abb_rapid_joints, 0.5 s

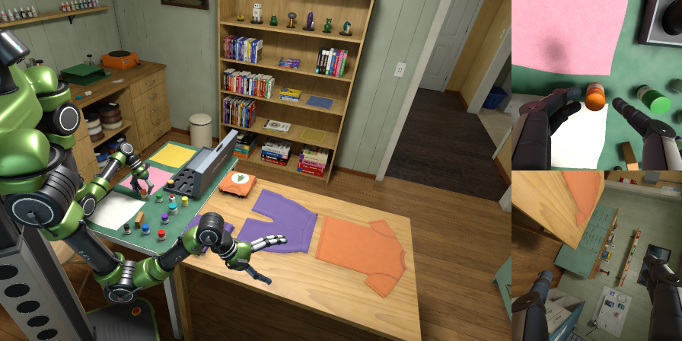R joints 18 12 123 -13 -100 -20, 624 -416 1120, 91 -27 -31, 38 26 89, 126, tips 0 -75 146, 12 74 147, -12 74 147. L joints 52 -11 115 41 -106 95, 322 414 852, 0 0 -100, 71 -71 -1, 44, tips 0 31 145, 12 -31 147, -12 -30 147. Torso joints 658. Base. Camera 274 -916 1895, 38 72 -58, 90 -43 6
T_ROB_R: MoveAbsJ [17.8,11.8,122.8,-12.5,-100.4,-19.5], vmax, fine, tool0;
T_ROB_R: g_MoveTo 126.1;
T_ROB_R: Set_thumb [0.0,-74.8,145.6];
T_ROB_R: Set_index [11.5,73.6,146.7];
T_ROB_R: Set_middle [-11.5,73.6,146.7];
T_ROB_L: MoveAbsJ [51.8,-10.6,115.5,41.3,-105.6,94.6], vmax, fine, tool0;
T_ROB_L: g_MoveTo 44.3;
T_ROB_L: Set_thumb [0.0,31.2,145.2];
T_ROB_L: Set_index [11.5,-30.5,146.9];
T_ROB_L: Set_middle [-11.5,-29.9,147.0];
Set_torso [658.1];
Set_base [0.0,0.0,0.0];

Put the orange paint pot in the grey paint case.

T_ROB_L: MoveAbsJ [51.8,-10.7,115.2,41.2,-105.3,94.3], vmax, fine, tool0;
T_ROB_L: g_MoveTo 33.1;
T_ROB_L: Set_thumb [0.0,26.2,146.2];
T_ROB_L: Set_index [11.5,-24.5,146.9];
T_ROB_L: Set_middle [-11.5,-23.9,147.0];
